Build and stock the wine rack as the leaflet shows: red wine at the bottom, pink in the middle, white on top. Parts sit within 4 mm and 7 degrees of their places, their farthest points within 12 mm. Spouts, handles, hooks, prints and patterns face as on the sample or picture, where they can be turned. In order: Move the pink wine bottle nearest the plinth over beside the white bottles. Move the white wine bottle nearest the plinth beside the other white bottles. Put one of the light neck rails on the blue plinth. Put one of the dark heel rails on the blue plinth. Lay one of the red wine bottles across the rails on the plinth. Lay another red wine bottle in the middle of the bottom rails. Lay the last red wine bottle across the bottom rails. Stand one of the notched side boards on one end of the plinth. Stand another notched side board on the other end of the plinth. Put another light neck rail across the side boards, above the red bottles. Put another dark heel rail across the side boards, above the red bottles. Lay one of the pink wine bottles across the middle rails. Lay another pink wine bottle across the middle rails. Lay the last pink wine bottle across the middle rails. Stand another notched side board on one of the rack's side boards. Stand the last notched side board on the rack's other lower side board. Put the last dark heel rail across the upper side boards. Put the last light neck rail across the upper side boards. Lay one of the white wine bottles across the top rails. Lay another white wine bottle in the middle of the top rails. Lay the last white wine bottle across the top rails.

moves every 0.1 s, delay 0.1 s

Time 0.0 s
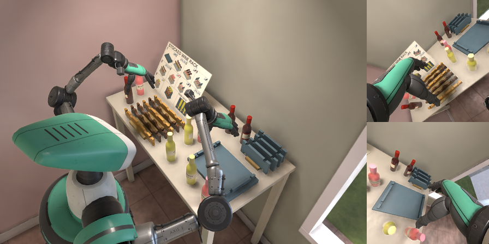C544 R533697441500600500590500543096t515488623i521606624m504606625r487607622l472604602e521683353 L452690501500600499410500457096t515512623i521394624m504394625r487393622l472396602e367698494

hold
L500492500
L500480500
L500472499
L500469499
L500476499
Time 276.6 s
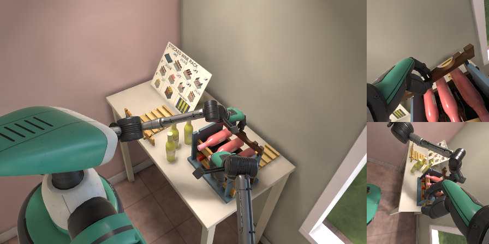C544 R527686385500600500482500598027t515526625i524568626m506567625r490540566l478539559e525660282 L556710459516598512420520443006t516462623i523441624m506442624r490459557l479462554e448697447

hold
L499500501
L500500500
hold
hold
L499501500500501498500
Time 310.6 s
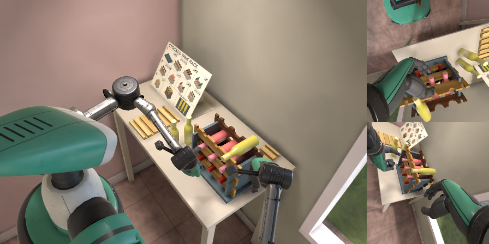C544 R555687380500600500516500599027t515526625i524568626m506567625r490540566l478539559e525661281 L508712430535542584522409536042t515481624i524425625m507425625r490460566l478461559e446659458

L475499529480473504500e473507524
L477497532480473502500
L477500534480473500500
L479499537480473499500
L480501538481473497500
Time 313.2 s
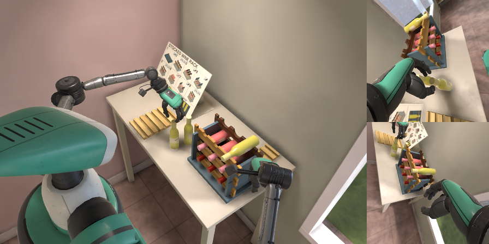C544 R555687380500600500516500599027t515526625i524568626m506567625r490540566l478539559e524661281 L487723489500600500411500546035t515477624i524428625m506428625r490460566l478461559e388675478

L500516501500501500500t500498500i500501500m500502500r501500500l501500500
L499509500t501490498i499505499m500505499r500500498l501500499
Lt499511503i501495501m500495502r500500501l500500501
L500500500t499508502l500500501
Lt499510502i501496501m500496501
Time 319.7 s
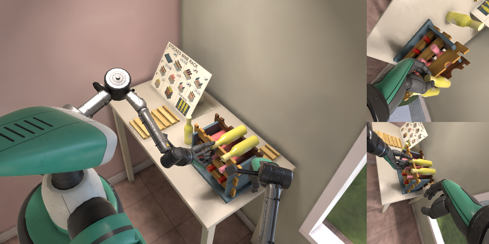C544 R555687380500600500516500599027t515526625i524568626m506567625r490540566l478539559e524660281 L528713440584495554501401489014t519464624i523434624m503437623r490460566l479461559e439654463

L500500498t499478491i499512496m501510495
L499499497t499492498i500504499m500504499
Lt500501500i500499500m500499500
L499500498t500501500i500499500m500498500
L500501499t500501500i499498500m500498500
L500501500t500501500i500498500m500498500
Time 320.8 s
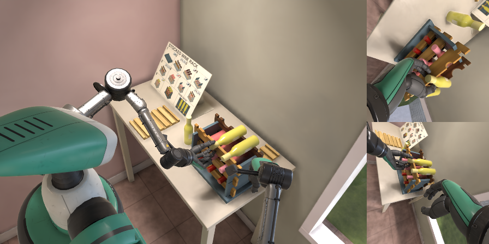C544 R555687380500600500516500599027t515526625i524568626m506567625r490540566l478539559e524660281 L527713439584495554501401489044t516482624i523422626m505424625r490460566l479461559e440654463

L496499498i500502500
L491499495i501502500
L485497491499498501500
L480494489497494503500
L478489489494486506500e507492492
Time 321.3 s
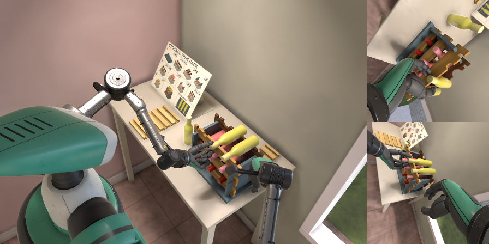C544 R555687380500600500516500599027t515526625i524568626m506567625r490540566l478539559e524660281 L523712437583496556502400490043t515482624i524424626m506424626r490460566l479461559e439653463

L479485491490478508500
L481482496487472510500
L482481501485469510500
L483483507483468509500
L484485512482468508500e500500500
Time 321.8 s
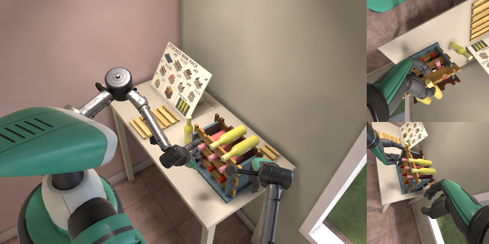C544 R555687380500600500516500599027t515526625i524568626m506567625r490540566l478539559e524661281 L511704436547524585516403518042t515482624i524425626m506424626r490460566l479461559e443652459

L486487517482468506500e495492502
L487487520482468503500e491491505
L488490523481467501500e487498510
L489492527481468499500
L491495531481468497500
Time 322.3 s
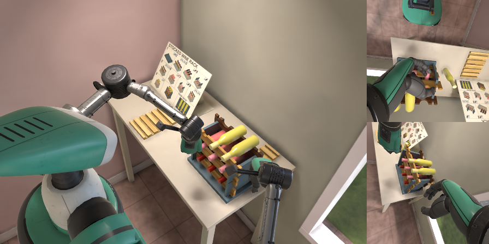C544 R555687380500600500516500599027t515526625i524568626m506567625r490540566l478539559e524660281 L503700445500552585503415552042t515482624i524425626m506424626r490460566l479461559e438650463

L492496533482468495500
L493499534483468493500
L493501535484469492500
L495503536485469490500
L496505537486468488500e470509515
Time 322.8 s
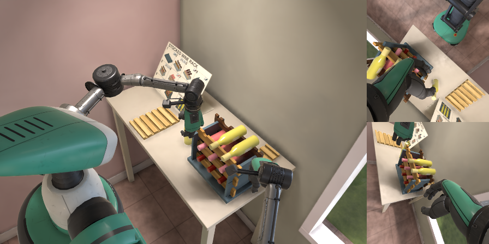C544 R555687380500600500516500599027t515526625i524568626m506567625r490540566l478539559e524660281 L498700461466577555460436566042t515482624i524425626m506424626r490460566l479461559e426656471

L498507538487468486500e468513514
L498509538488469486500
L500512537490469485500
L503513536492468483500
L505516534494468482500
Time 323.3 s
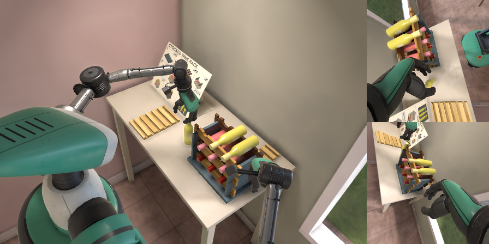C544 R555687380500600500516500599027t515526625i524568626m506567625r490540566l478539559e525661281 L497705478468593516416464541042t515482624i524425626m506424626r490460566l479461560e410663477

L506518532496469482500
L509520529498469482500
L510521526500471483500e477508502
L509518518501477486500
L507512511501485490500
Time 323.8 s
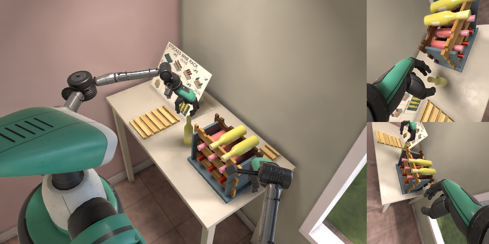C544 R555687380500600500516500599027t515526625i524568626m506567625r490540566l478539559e525661281 L502715493494600500401494491042t515482624i524425626m506424626r490460566l479461560e398669479

L504506504501493495500
hold
hold
L500500500500500500500
L500501500t500497500i500504500m500503500
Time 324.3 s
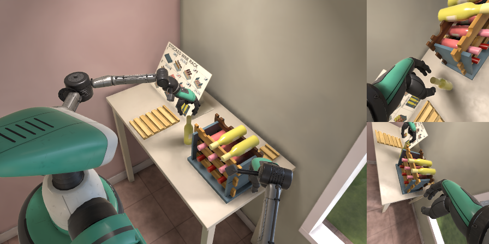C544 R555687380500600500516500599027t515526625i524568626m506567625r490540566l478539559e525661281 L504718495500600500402500481042t515482624i524425626m506425626r490460566l479461560e396670479

L501505501500499500500t500496499i499503499m500502499
L501511502499499500500t501484497i499509498m500508498r500500498l500500498
L502518502t500499500i500502500m500501500r500500501l501500500
L502522501t500490498i500506499m500505499r500500499l500500499
L501519500t499506502i500497501m500498501r500500501l500500501
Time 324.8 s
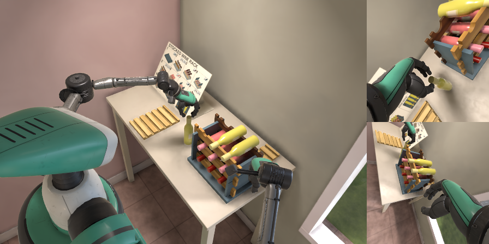C544 R555687380500600500516500599027t515526625i524568626m506567625r490540566l478539559e525661281 L505725496500600499402500480026t515472623i524432625m506430624r490460565l479461559e397672479

L500513500
hold
Lt500503500
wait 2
Lt501491500i498507500m498507500
Lt503479498i498511499m498512498
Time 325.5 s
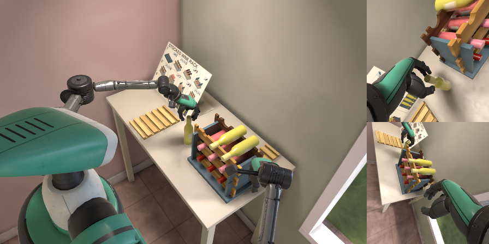C544 R555687380500600500516500599027t515526625i524568626m506567625r490540566l478539559e525661281 L505728496500600499402500480032t515477624i523430626m505429625r490460566l479461559e398673479

Lt503475495i499514496m499514494
Lt504475493i499514495m500514494
Lt504469487i499514495m501513493
Li499514495m501513493
L500500500m501513493
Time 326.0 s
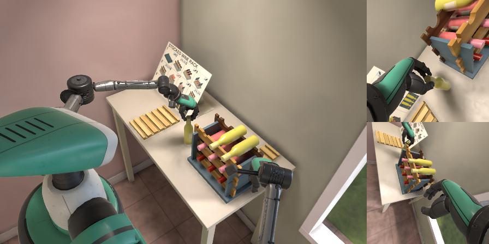C544 R555687380500600500516500599027t515526625i524568626m506567625r490540566l478539559e525661281 L504728496500600499402500480015t519465624i523435625m504437623r490460566l479461559e398673479

hold
Lt501471487
hold
hold
hold
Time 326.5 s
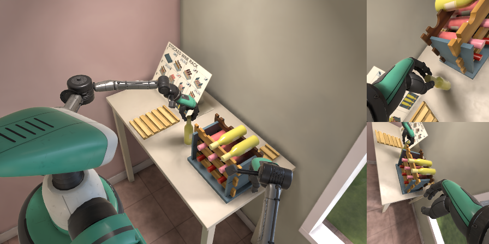C544 R555687380500600500516500599027t515526625i524568626m506567625r490540566l478539559e525661281 L505728496500600499402500480014t519465624i523435625m504437623r490460566l479461559e398673479

hold
L500500499
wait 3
L500496500
L500490500
L500478499500504502500
L500470499500510506500
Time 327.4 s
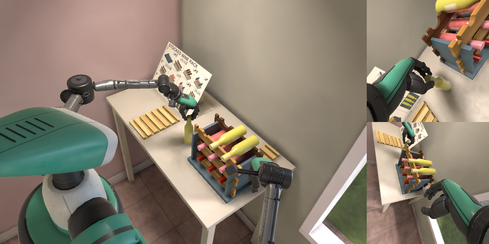C544 R555687380500600500516500599027t515526625i524568626m506567625r490540566l478539559e525661281 L504724496499600499402499482014t519465624i523435625m504437623r490460566l479461559e398672479

L502466498500519511500
L504468496499527515500
L505471494500533518500e549482491
L505473492502535519500e553480486
L504474490504535518500e551480482
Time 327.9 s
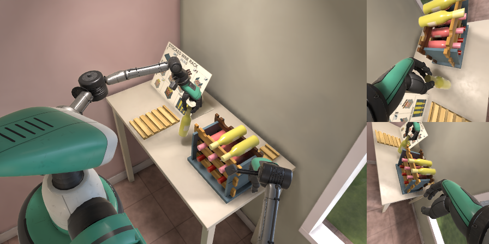C544 R555686381500600500516500599027t515526625i524568626m506567625r490540566l478539559e524660281 L505709494474596507407473527014t519465624i523435625m504437623r490460566l479461559e417665476

L503476488505534518500e550482478
L504478488507533517500e546482475
L504480486510533517500
L504480485512533516500
L503482483513532515500
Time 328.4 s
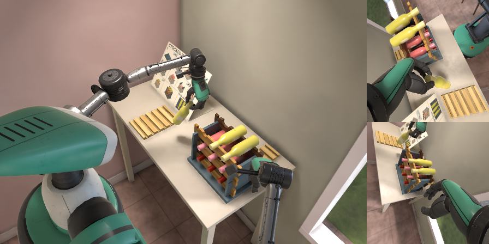C544 R555687380500600500516500599027t515526625i524568626m506567625r490540566l478539559e524660281 L507698489460583539449444565014t519465624i523435625m504437623r490460566l479461559e438656464

L503483482514532513500
L502485481515532512500
L502487479516532511500e501486495
L503488478517532509500
L503489477518532507500
